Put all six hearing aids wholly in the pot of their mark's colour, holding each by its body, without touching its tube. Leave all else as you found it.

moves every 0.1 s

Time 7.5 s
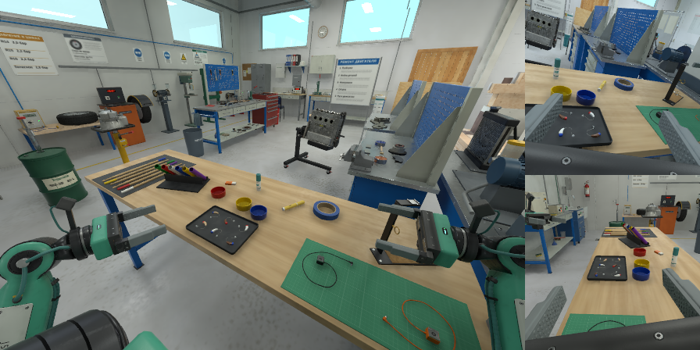C528 R570581337412508548546483587110e602641246 L433583345578507562562490422110e393648249

R500499498 L500499499500500500470
L504501502500502502500
L510505507500506505460
L517511512499510508463
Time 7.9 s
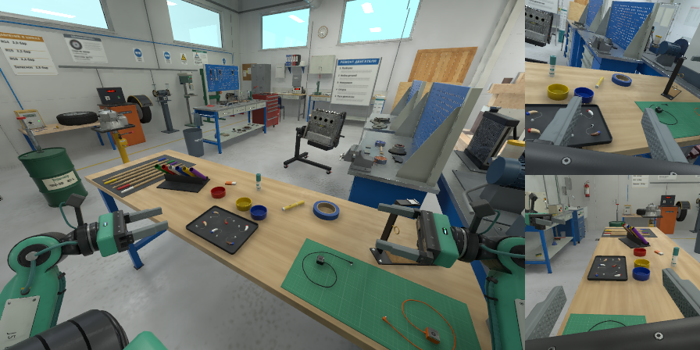C528 R570581337412508548546483587110e602641246 L435584347580510559560492420069e391647252

L520516517499513510460
L522519519499514511472
L521521519499514512500
L521522518499515512500
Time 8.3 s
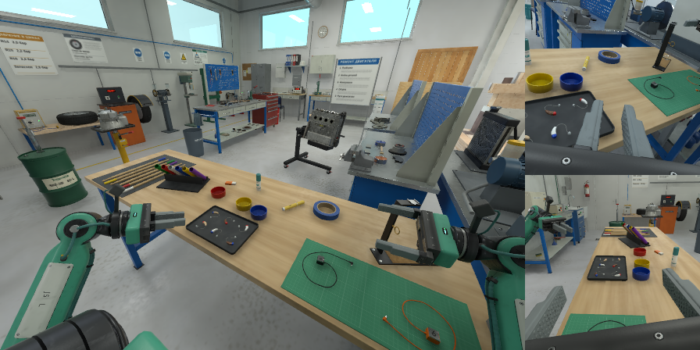C528 R570581337412508548546483587110e602641245 L445593356588525539541499409022e383641264

L520523518499515512500
R501499499 L519524518499514512500
L518524517499514512500
L518525516499515512500
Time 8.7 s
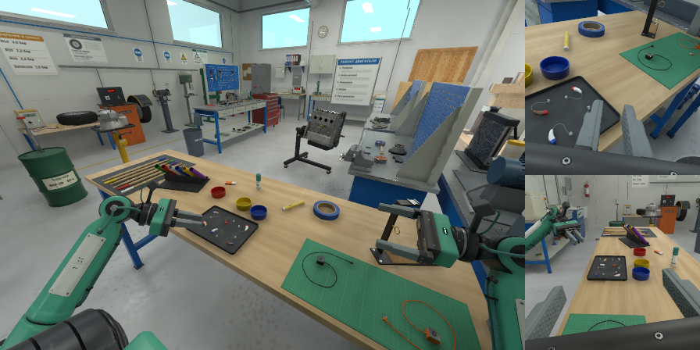C528 R570581337412508548546483587110e602641245 L453604364589541519520503402022e377633278

L518526515499515512500
L518527514499514512500
L518527512499514512500
L518528510499514512500
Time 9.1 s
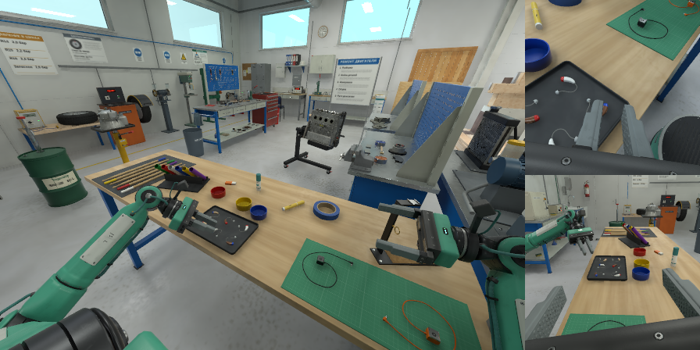C528 R570581337412508548546483587110e602641245 L460616370583556499497502400022e373622294

L517528508499514512500
L515525505499511509500
L512519501500506505500
L508512499
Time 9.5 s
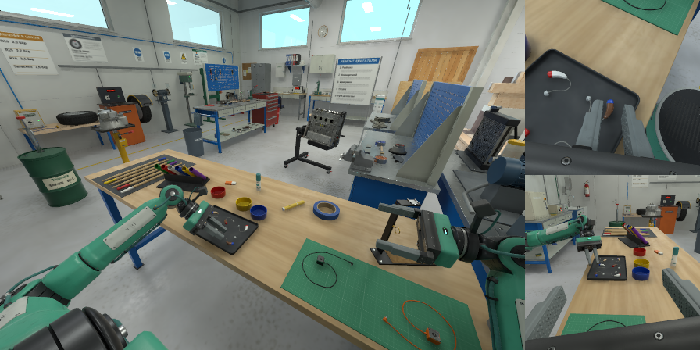C528 R570581336412508548546483587110e602641245 L466626372575565488484500401022e373614305

hold
hold
hold
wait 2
L500498498
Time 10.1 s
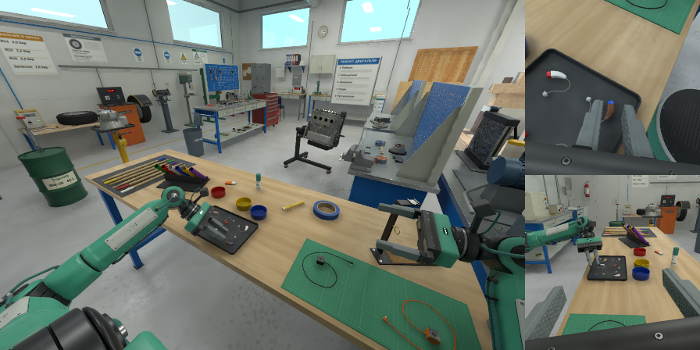C528 R570581337412508548546483587110e602641245 L467627372575565488484500401022e373615305

L501497497
hold
hold
L501500499
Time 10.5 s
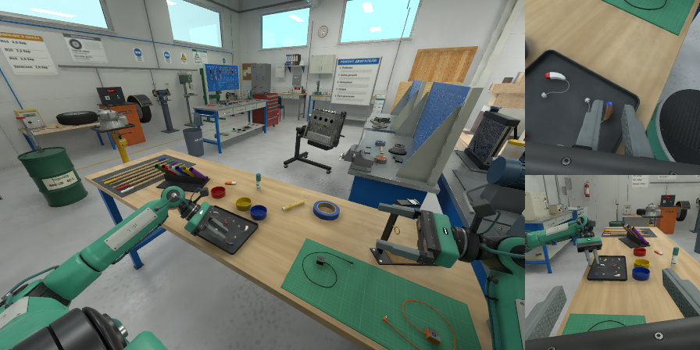C528 R570581337412508548546483587110e602641245 L467627372575565488484500401022e373615305

L509506498
L517512496
L516515496
L509513498
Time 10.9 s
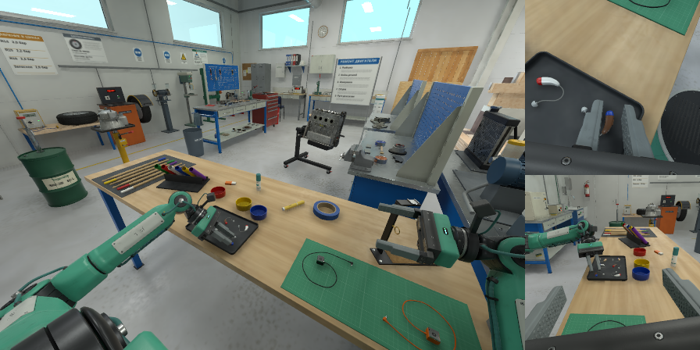C528 R570581337412508548546483587110e602641245 L472632371575565488484500401022e375616306

L503510499
L501506499500499500500
L500503498
L500501498500500500500
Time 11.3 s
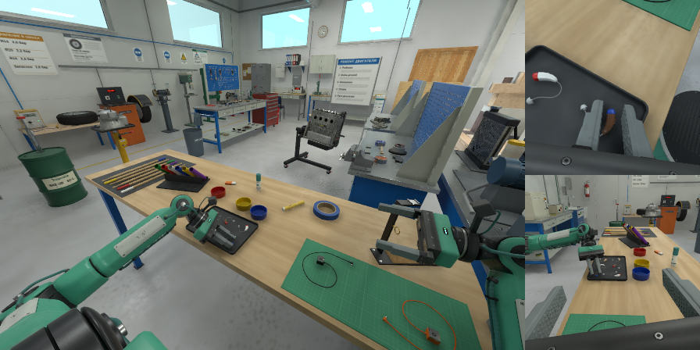C528 R570581337412508548546483587110e602641245 L473635371575565488485500401022e376618305

hold
hold
hold
L500499499500500500486
hold
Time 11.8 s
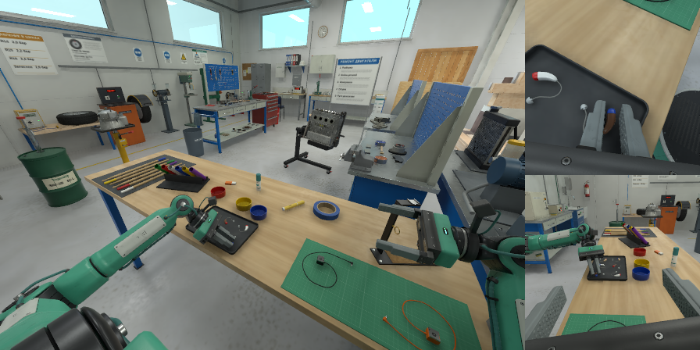C528 R570581337412508548546483587110e602641245 L473635371575565488485500401009e376618305

hold
hold
hold
hold
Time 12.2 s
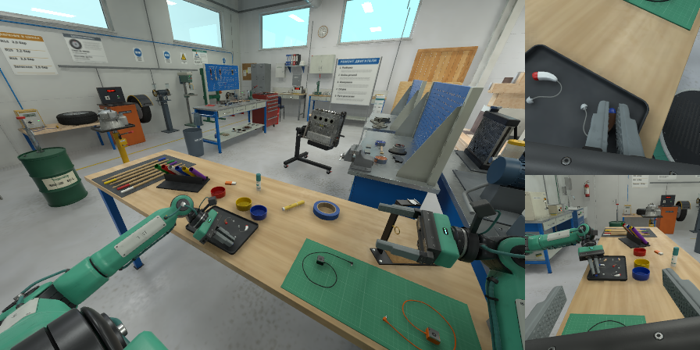C528 R570581337412508548546483587110e602641245 L473635371575565488485500401009e376618305

L501492498
L502485500500499500500
L507477509500495500500
L513474520500491500500
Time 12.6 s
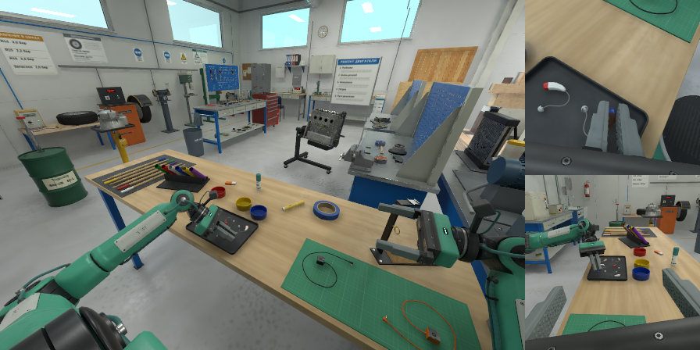C528 R570581337412508548546483587110e602641245 L475628374576565492489500401009e376616308

L522478533500488501500e516494529
L528485543501486502500e525498535
L531491547501485502500e532502536
L531496548500485502500e536505534
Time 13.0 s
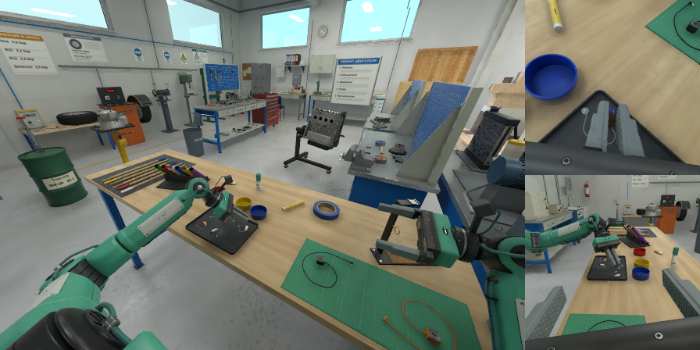C528 R570581337412508548546483587110e602641245 L486623392574567506509499400009e384614321

L531500547500485503500e541507533
L529503545500486504500
L523505534500489504500
L515505522500492503500
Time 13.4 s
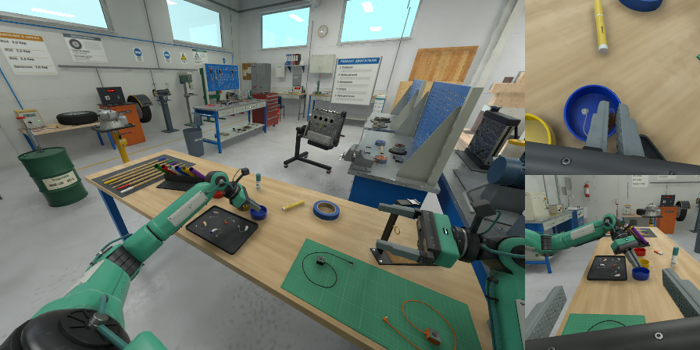C528 R570581336412508548546483587110e601641245 L496625409568571517526499403009e399616332

L507503510
hold
L501499499
hold
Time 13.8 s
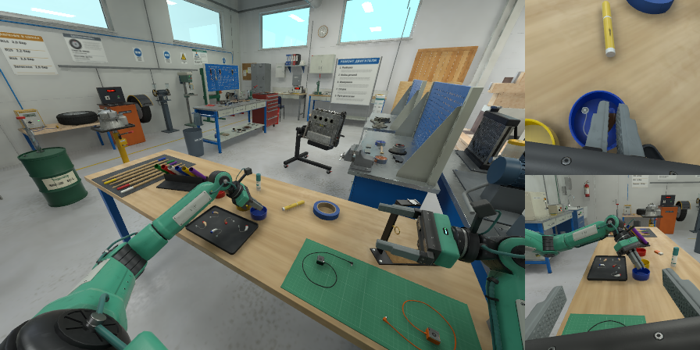C528 R570581336412508548546483587110e602641245 L498626411567572519528499404009e402617334

hold
hold
hold
hold
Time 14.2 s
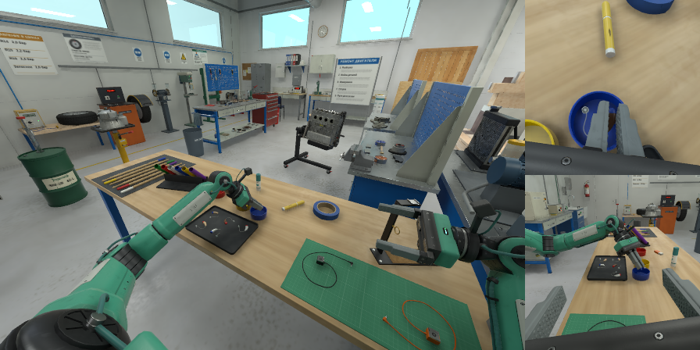C528 R570581336412508548546483587110e602641245 L498626411567572519528500404009e402617334

L499505500499499504500
L498511502498499508500
L499515501498500509500
L500515500499500506500
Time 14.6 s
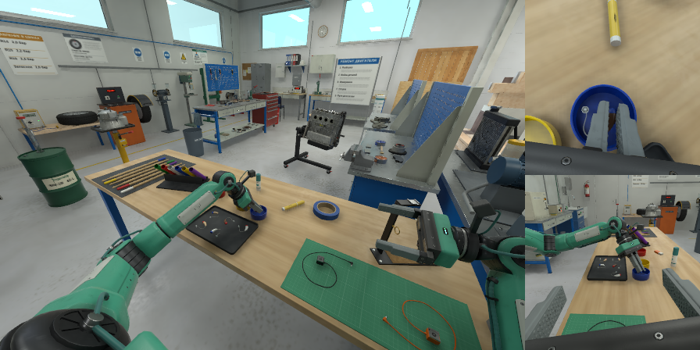C528 R570581336412508548546483587110e601641245 L497630412561577518529500404009e404616336

L500511498499500503500
L500507498
L500504499
L500503499500500500506
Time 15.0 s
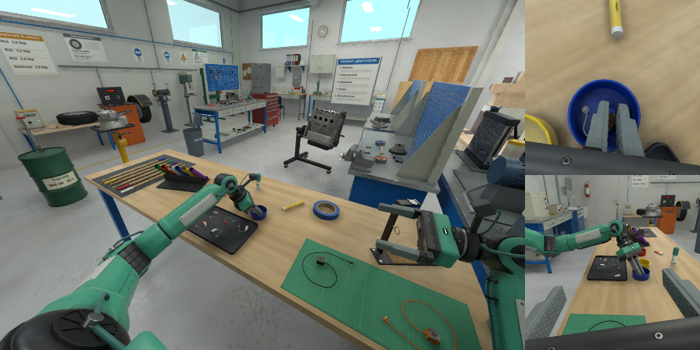C528 R570581336412508548546483587110e602641245 L497635412559579517529500404011e405616336

hold
hold
hold
hold
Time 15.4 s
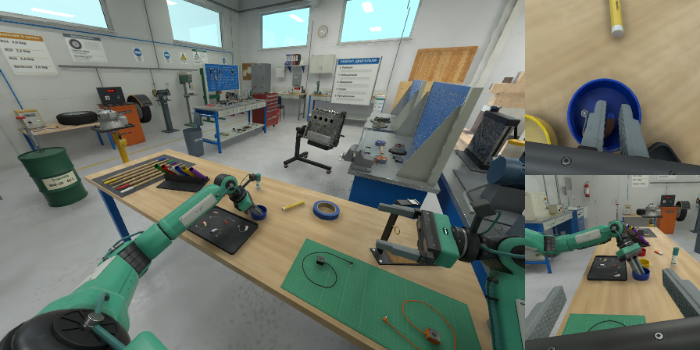C528 R570581336412508548546483587110e602641245 L497635412559579517529500404015e405616336

hold
hold
L501493499
L500486499
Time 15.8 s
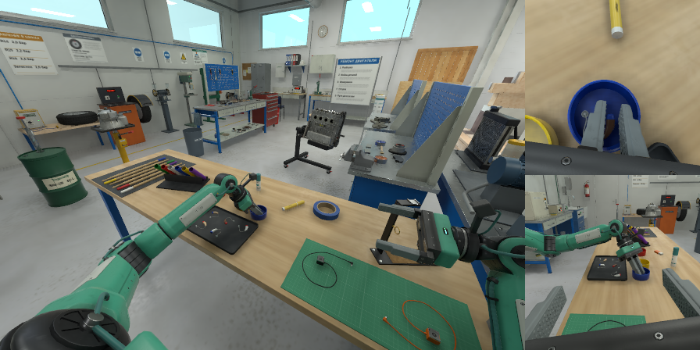C528 R570581336412508548546483587110e602641245 L497634412559579517529500404015e405616336

L500481498502500496500
L497479497503499491500
L486481491503495490500
L475484484503491492506e467501476
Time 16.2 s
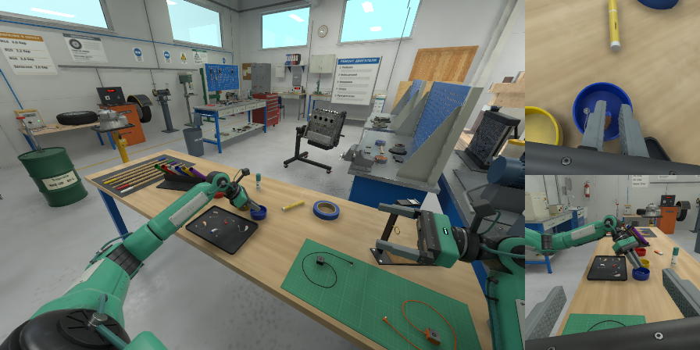C528 R570581336412508548546483587110e601641245 L493626410566572523533500406015e399615333

L467490477503488493500e457496468
R500499498 L463494475503487494500e449485463
L462497475502487495500e452483461
L464498475502488495500e469503458
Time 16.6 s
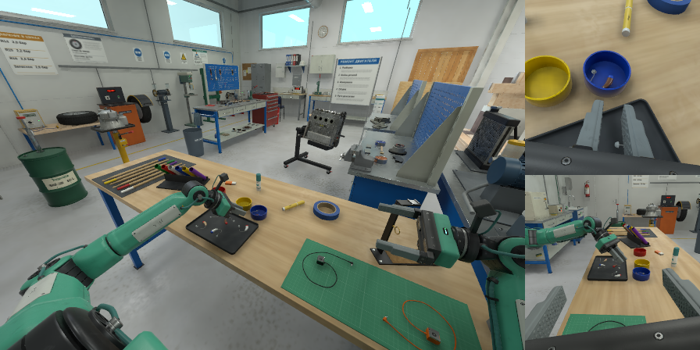C528 R570581336412508548546482587110e602641245 L480624401566566537549500413021e379610318

L464501476502488496500e484526452
L459503474502486497500e489532446
L455505473502484497500
R500499498 L453507473502483498500
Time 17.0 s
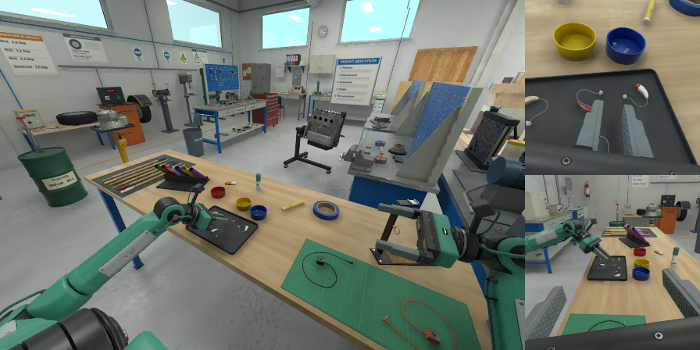C528 R570581337412508547546483587110e602641245 L461625389559560553567500426021e373621295

L456509476501485499500
L467510483501489500500
L480510490500492500500
L491506496
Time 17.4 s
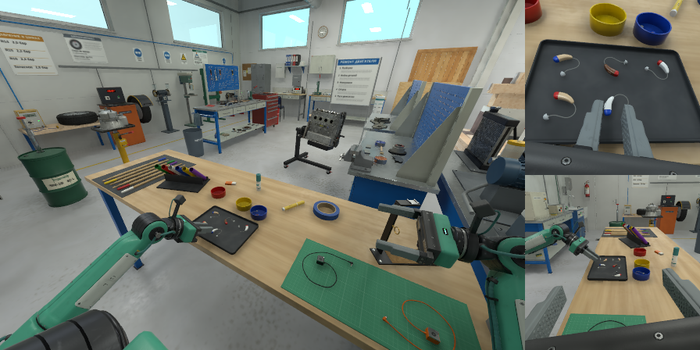C528 R570581337412508548546483587110e602641245 L449629383551559562577500437021e373628277

hold
hold
hold
L507503508
L512506515500501500500
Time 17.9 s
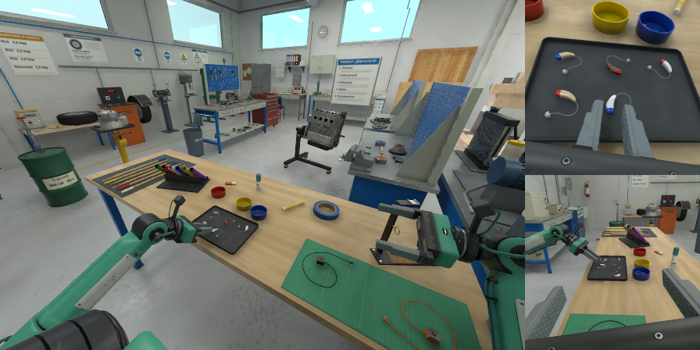C528 R570581337412508548546482587110e602641246 L449630385551559562577500437021e373629278

L511510514
L506511507
L502509501
L501505499
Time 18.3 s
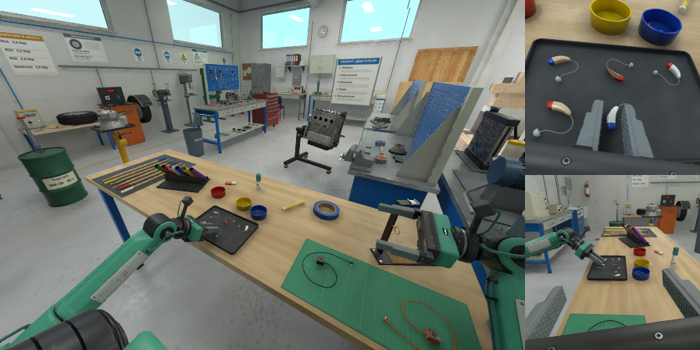C528 R570581337412508548546483587110e602641245 L452634389551560562577500436021e375630281

L501503498
hold
L500500499
L500499499500500500486
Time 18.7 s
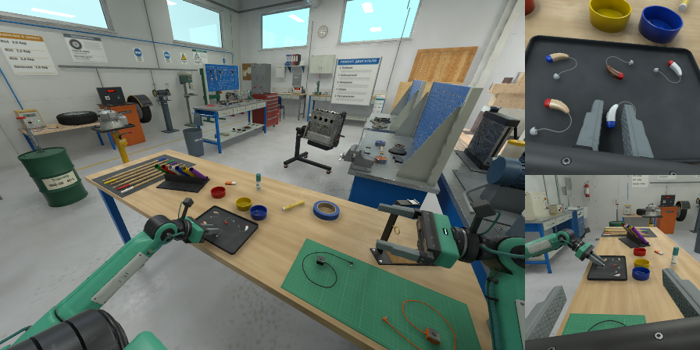C528 R570581337412508548546483587110e602641245 L452636389551560562577500436021e375630281

hold
hold
hold
hold
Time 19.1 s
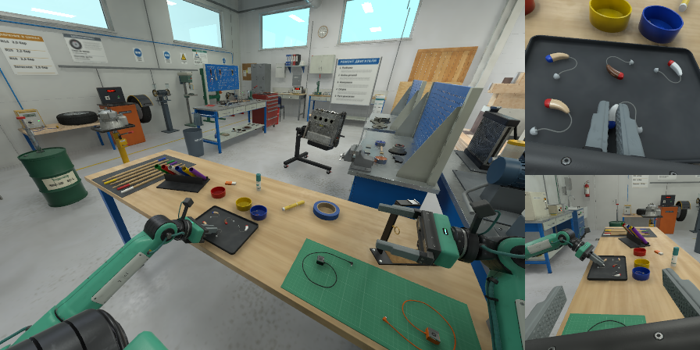C528 R570581337412508548546483587110e602641245 L452636389552560562577500436009e375630281

hold
L500493498
L501486499
L509479504501503500500
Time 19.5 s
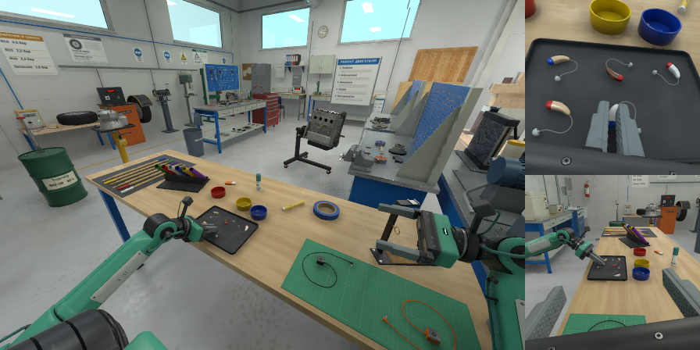C528 R570581337412508548546483587110e602641245 L452633389551560562577499436009e375630282

L519475510501505500500
L530479517500507500500
L538484522500507500500
L542490525500508500500
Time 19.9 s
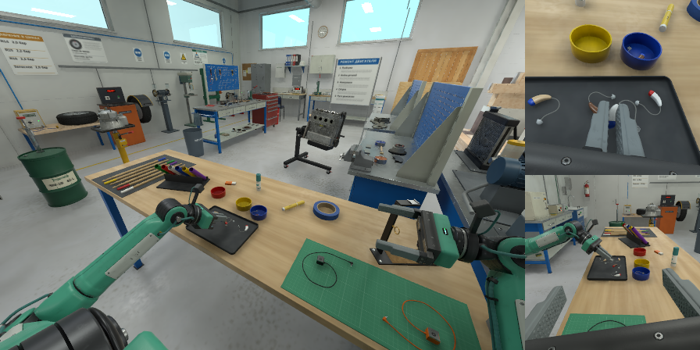C528 R570581337412508548546483587110e602641245 L464625396557559557571500430009e376624298

L543493526500508500500
L543497526500508500500
L543499525501508500500
L542501524501508500500
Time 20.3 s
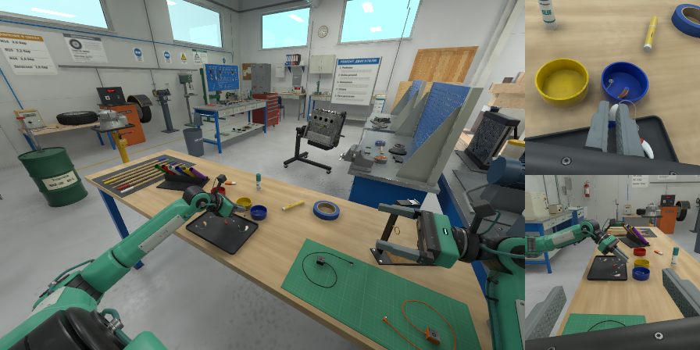C528 R570581336412508548546483587110e602641245 L482624407562560550562500422009e386621316

L540503523500507499500
L531504517500506499500
L520504510501504500500
L510502504
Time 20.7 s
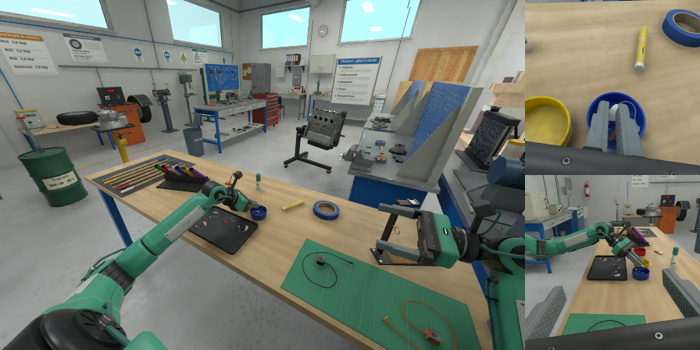C528 R570581336412508548546483587110e601641245 L494626415567560544556500417009e397623325

hold
hold
hold
hold
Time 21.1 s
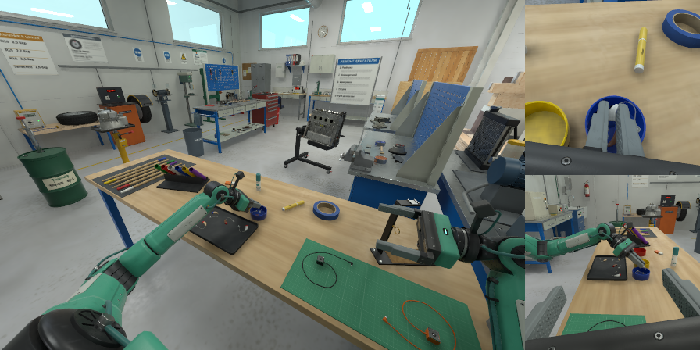C528 R570581336412508548546483587110e602641245 L495626416567559545555500417009e399623326

hold
L500505499498500502500
L500511499496500505500
L501512499
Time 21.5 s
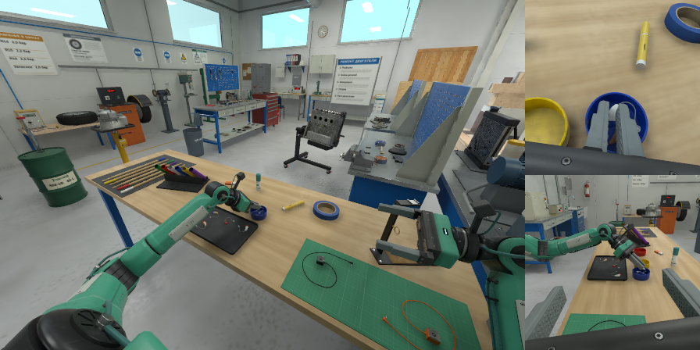C528 R570581336412508548546483587110e602641245 L495629416565563543555500417009e399623327

L501509499499500502500e507505501
L500508499
L500504499500500501500
L500502499
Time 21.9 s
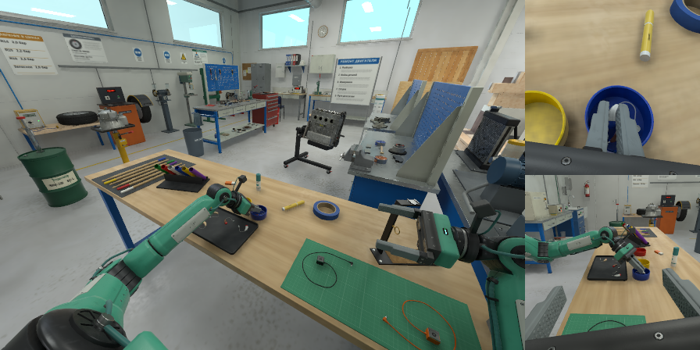C528 R570581336412508548546483587110e602641245 L495633416564565542555500417009e400624327

L501500499500500500507
hold
L500499499
hold
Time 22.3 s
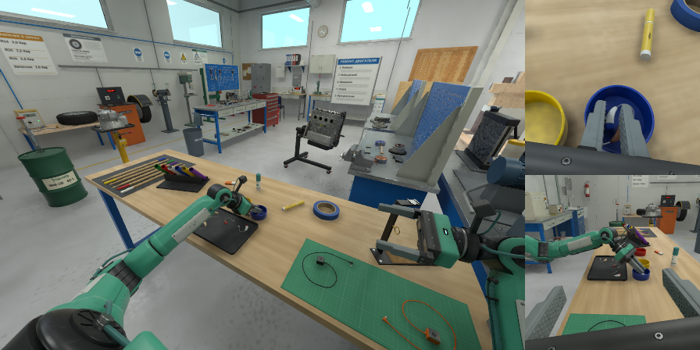C528 R570581336412508548546483587110e602641245 L495633416564565542555500417016e401625327

hold
hold
L500494498
L500488498
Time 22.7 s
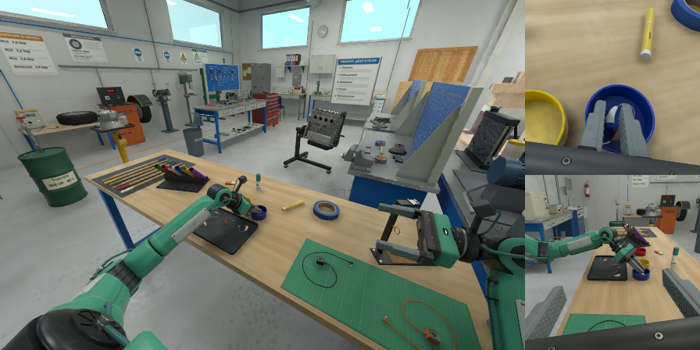C528 R570581336412508548546483587110e602641245 L495633416564565542555500417016e400624327

L500484498502500497500
L498483498504501495500
L486485499503506496500
L472486499501511499506
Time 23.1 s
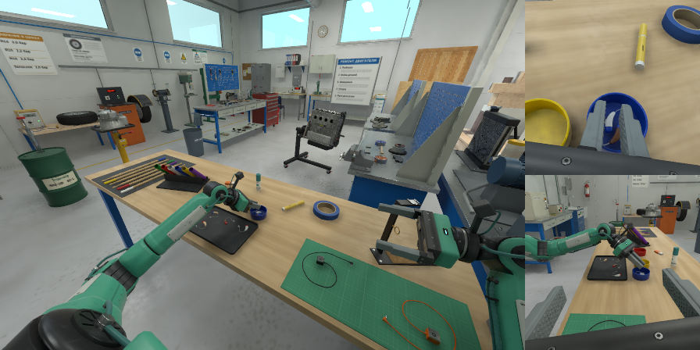C528 R570581336412508548546483587110e601641245 L493627416568560542552500415016e397623326

L459491499500514500500
L452495499500517500500e481487494
L449498499500518500500e487491495
L449500500500518500500
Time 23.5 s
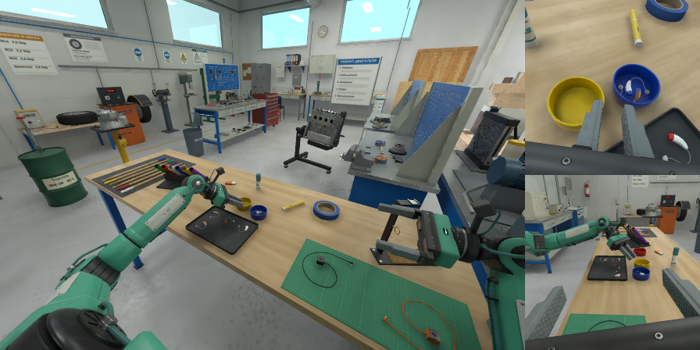C528 R570581336412508548546483587110e602641245 L474624416576560525532500405022e389617323

L449503499500518501500
L448505499500518501500
L449507499500518501500
L453509499499517501500
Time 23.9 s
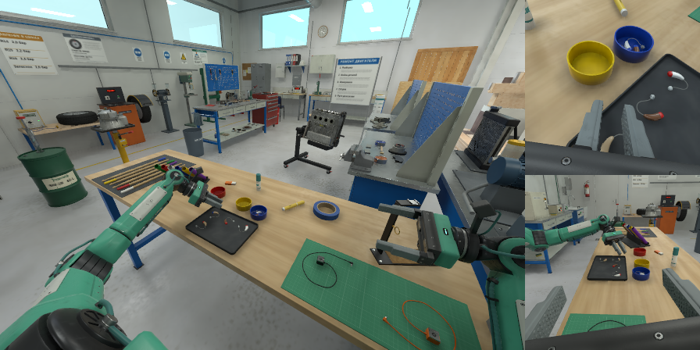C528 R570581336412508548546483587110e602641245 L455626416580560508510500400022e386612324

L465510498499513501500
L478509498500509501500
L490506498
hold
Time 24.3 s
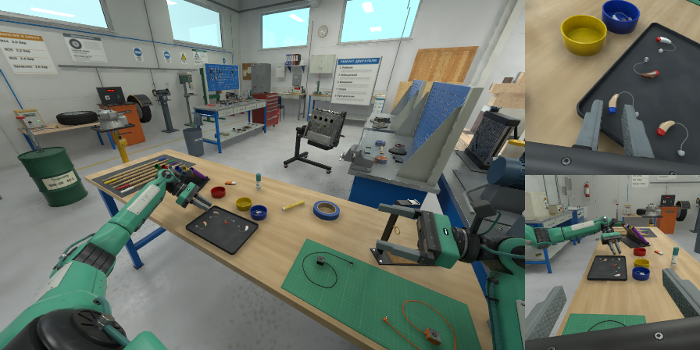C528 R570581336412508548546483587110e602641245 L442630416580560494493500400022e387609327

L500499498
L501498498500500500500
L502499498
L510501497500500504500
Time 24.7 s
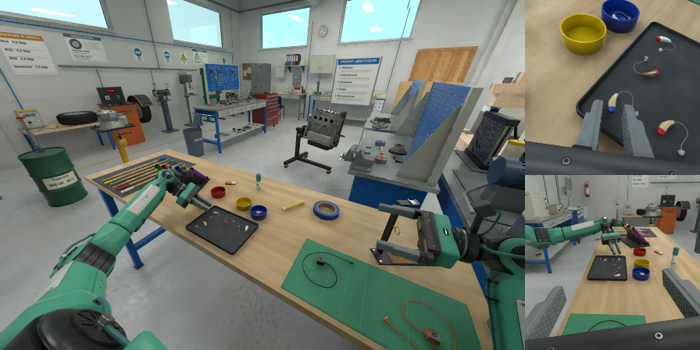C528 R570581336412508548546483587110e602641245 L442630416580560494492500400022e387609327

L518504496500500507500e506503503
L517506496501500505500e507506503
L512508497501500502500
L505507498
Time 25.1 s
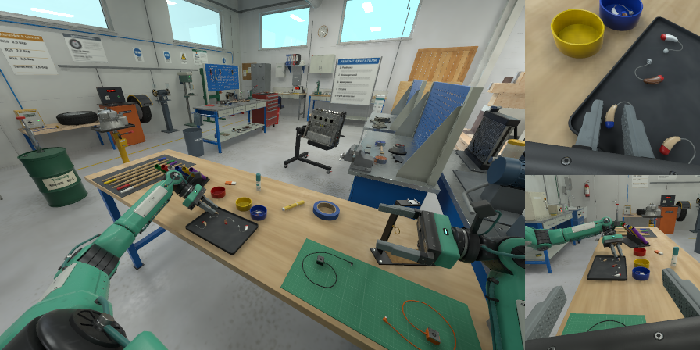C528 R570581336412508548546483587110e602641245 L448634415575565494492500400022e388611327

L502504498
L501502499
L501501499
hold
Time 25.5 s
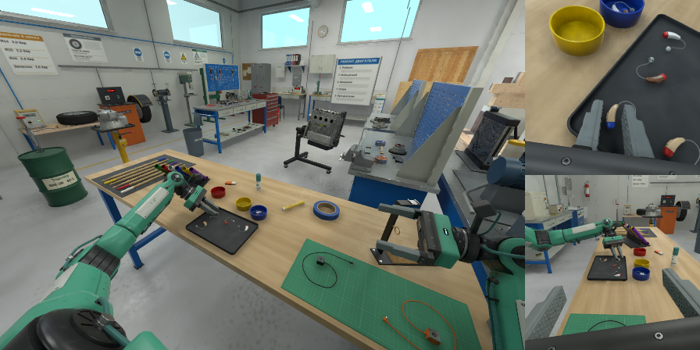C528 R570581336412508548546483587110e602641245 L448635415576565494492500400022e389611327

hold
L500498498500500500485
hold
hold
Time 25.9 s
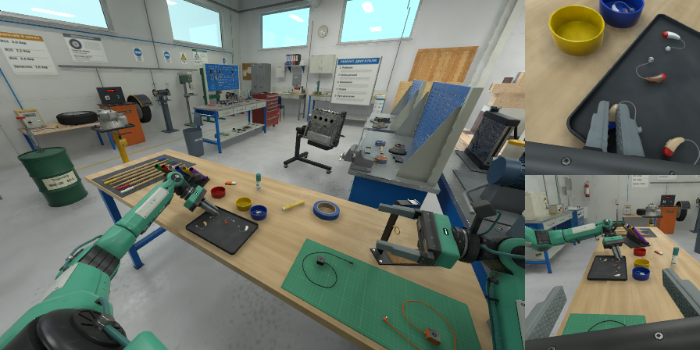C528 R570581336412508548546483587110e602641245 L448635415576565494492500400009e389611327

hold
hold
hold
hold
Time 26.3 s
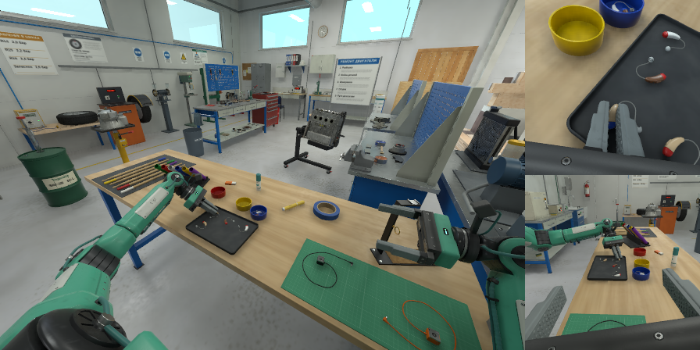C528 R570581336412508548546483587110e602641245 L448635415576565494492500400009e389611327

hold
hold
L500492499
L501486499500499500500
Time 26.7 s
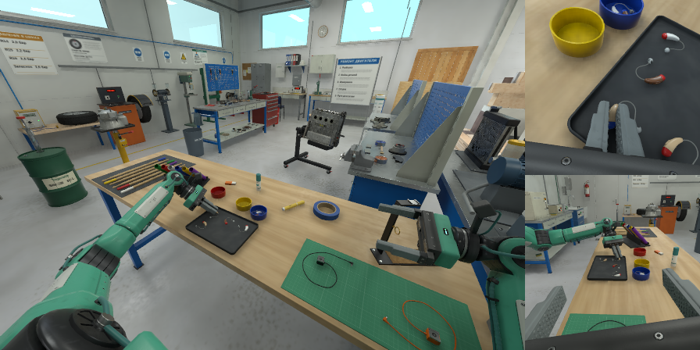C528 R570581336412508548546483587110e602641245 L448634415576565494492500400009e389611327

L505481499500493500500
L510481498500487500500
L517482498500483500500
L523484499500481500500
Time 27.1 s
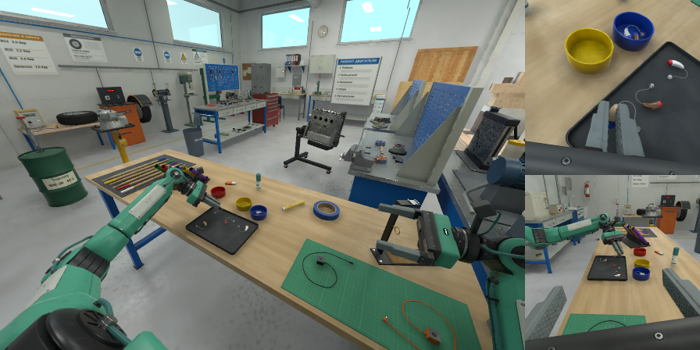C528 R570581336412508548546483587110e602641245 L454627415575566509512500401009e385610324

L528489499500480500500
L529491499501480499500
L529493499501480499500
L528494499500480499500e503506499
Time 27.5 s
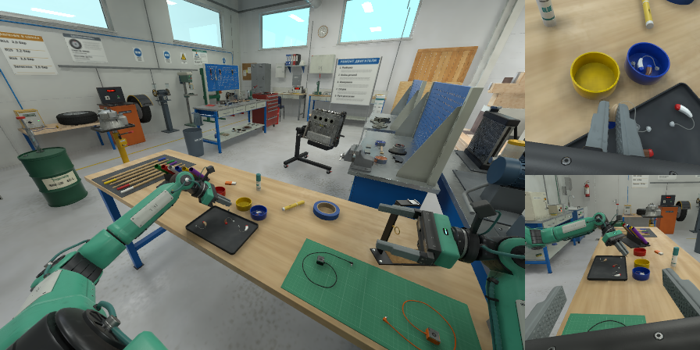C528 R570581336412508548546483587110e602641245 L464624415570566528537500407009e382610321

L529497499500480500500
L530498499500480500500
L529498499500480499500
L528498498500480499500
